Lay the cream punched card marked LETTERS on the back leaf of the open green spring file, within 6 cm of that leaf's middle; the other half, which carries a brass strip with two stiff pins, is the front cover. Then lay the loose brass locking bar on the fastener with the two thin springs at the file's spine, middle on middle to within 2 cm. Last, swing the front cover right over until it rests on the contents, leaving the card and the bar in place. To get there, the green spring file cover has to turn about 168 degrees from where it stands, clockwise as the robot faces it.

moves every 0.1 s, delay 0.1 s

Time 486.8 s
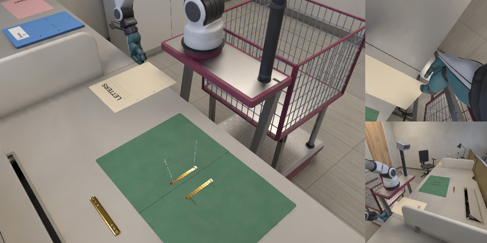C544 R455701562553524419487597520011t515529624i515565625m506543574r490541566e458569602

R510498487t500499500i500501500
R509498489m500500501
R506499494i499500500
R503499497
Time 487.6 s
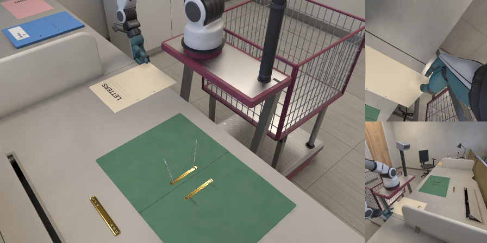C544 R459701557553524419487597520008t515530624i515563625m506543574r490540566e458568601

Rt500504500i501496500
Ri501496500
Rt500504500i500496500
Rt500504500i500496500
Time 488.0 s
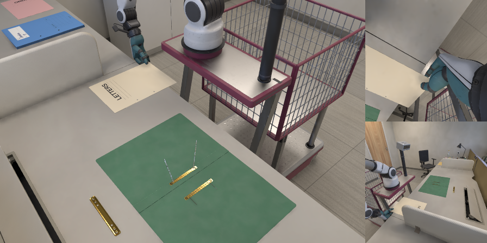C544 R459701557553524419487597520001t515535624i516558625m506543574r490540566e458568601

Rt500504500i500496500
Rt500504500i501496500
Rt500504500i501496500
Rt499504500i500496500
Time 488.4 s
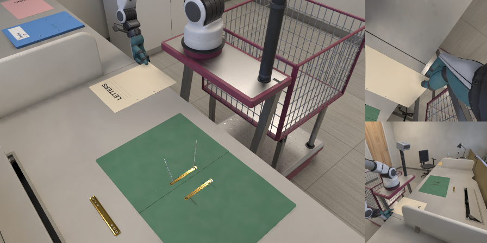C544 R459701557553524419487597520000t515540624i517554626m506543574r490540566e458568601

Rt500504498i500496498m500500499
Rt501511495i502488494m500500497r500501498
Rt503519492i504481491r500500497
Rt502519492m500500497r500500497
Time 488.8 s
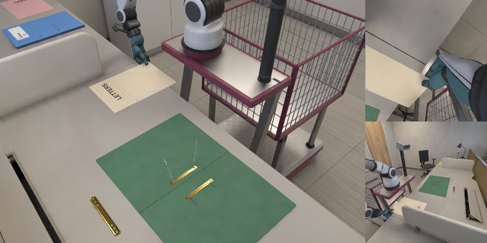C544 R459701557553524419487597520000t515541624i517552625m506544572r490540565e458568601

R501498500m500500497r500500497
R500492499499500500500i504481491m500500497r500500497
R500486499498500499500m500500497r500500497
R499483498498500499500m500500497r500500497
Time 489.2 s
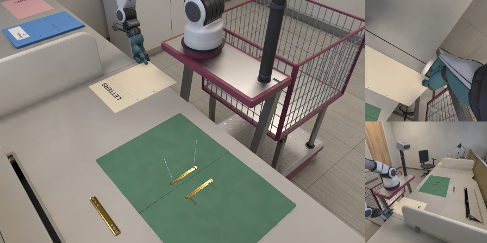C544 R459699557553523419487597519000t515542623i517552625m506544569r490540561e458567601

R498483497498500499500
R495479495497500498500m500500497r500501498e507490496
R492476493497500498500
R490474492496500498500
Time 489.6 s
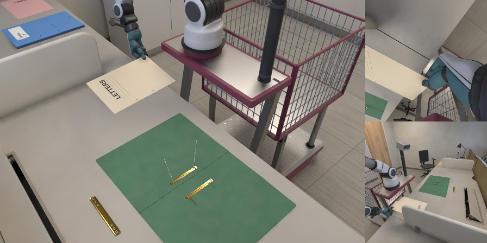C544 R457691555554519418490598516000t515542624i517552625m506544565r490541558e461563598

R489474490496500497500m500501498r500501498
R489476491496500497500
R491480492497500498500
R495488495r499501499
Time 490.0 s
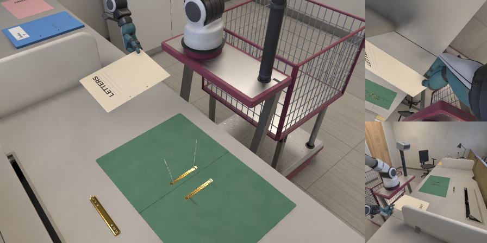C544 R452682551555513417493599512000t516542624i517552625m506545563r490542556e462558594

R499495498499500500500
hold
hold
R507494486500500499500
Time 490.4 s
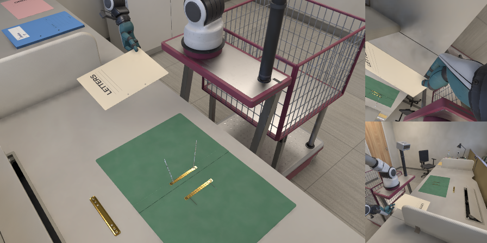C544 R451680550555512417493599511000t516542624i517552625m506545563r489543555e463556593

R512489471501500498500
R515486462502500498500
R516486460502500498500e503486480
R516486459502499498500e503487480
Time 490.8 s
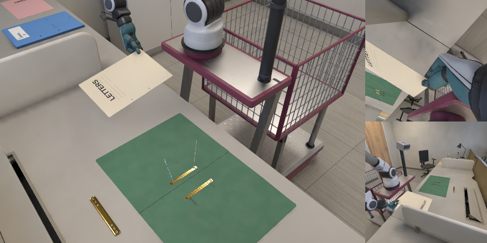C544 R455676539555513418496599512000t516542624i517552625m506545563r489543555e463553587

R517487458502499498500
R516489459501500498500
R516490458501500497500
R515491458502500497500
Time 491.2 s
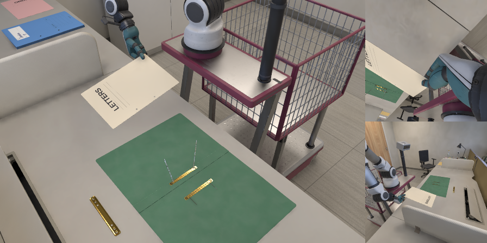C544 R462671521556513418499599515000t516542624i517552625m506545563r489543555e464547578

R514493457502500497500
R512495456502500498500
R509496455502500498500
R509497456502500498500e488503479
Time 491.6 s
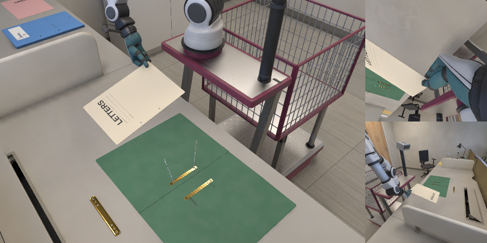C544 R467669503557513419503598518000t516542624i517552625m506545563r489543555e461545568

R510498455502500497500e486506480
R512499457502500497500
R514500456502500498500
R515500457501500498500
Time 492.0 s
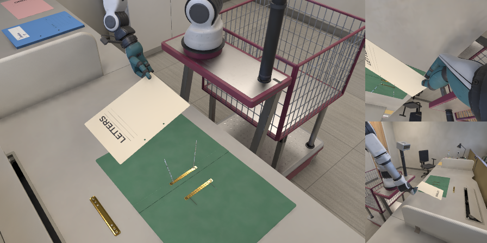C544 R471669484558514420507597522000t516542624i517552625m506545563r489543555e456546558

R516500458501500498500
R520501464502500498500
R524502472
R521506481501500500500
